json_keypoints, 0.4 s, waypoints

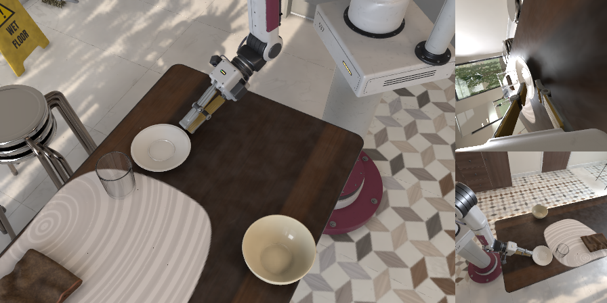R 584 151 38, 81 36 -47, -42 -21 -88, 24. Camera 692 875 913, -16 -57 -81, -96 27 0
{"arm": {"points": [487.4, 108.0, 93.8, 593.6, 155.4, 56.9, 575.2, 146.1, 18.1]}}

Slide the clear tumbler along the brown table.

{"arm": {"points": [513.2, 118.6, 151.1, 621.3, 179.3, 126.3, 602.0, 135.3, 62.7]}}
